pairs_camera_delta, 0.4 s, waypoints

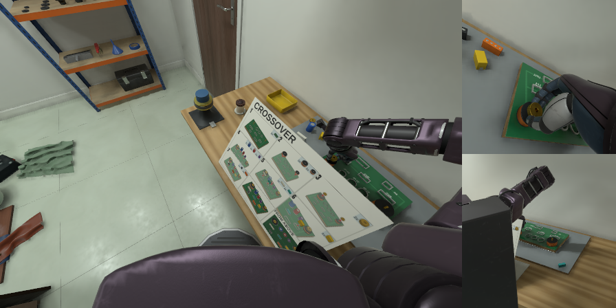R 392 14 588, 0 53 84, 99 -10 6, 20, tips 13 22 104, 20 54 105, 5 55 106, -9 36 47, -18 35 43. Base. Camera 571, 0 -54 -84

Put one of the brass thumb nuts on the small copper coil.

position x=-2 y=+1 z=+1 rotation rx=-0.2 ry=-19.1 rz=-29.0 grip=+10 thumb thumb_x=+0 thumb_y=-5 thumb_z=+0 index index_x=+0 index_y=+5 index_z=+0 middle middle_x=+0 middle_y=+4 middle_z=+0 ring ring_x=+0 ring_y=-1 ring_z=+0 little little_x=+0 little_y=+0 little_z=+0 | base forward=+0 left=+0 turn_left=+0.0
